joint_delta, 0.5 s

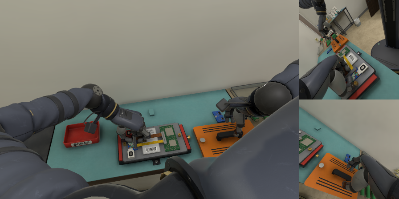R joints 86 50 -121 142 29 -89 121, 374 -192 79, -1 1 -100, 95 -32 -2, 42, tips 15 17 125, 23 77 126, 6 72 125, -10 40 66, -21 39 60. L joints 77 35 -105 81 126 -57 -87, 485 102 23, -2 -4 -100, 42 91 -4, 8, tips 17 -31 106, 18 -63 108, 7 -43 75, -10 -40 66, -22 -39 60. Torso joints 755. Base. Camera 19 194 608, 72 -24 -65, -36 -93 -6

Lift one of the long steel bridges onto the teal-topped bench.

R500500500500500500500529t501471498i493529497m500472452l500500500 Lt500500500i500500500m500500500r500500500l501500500 B500500500
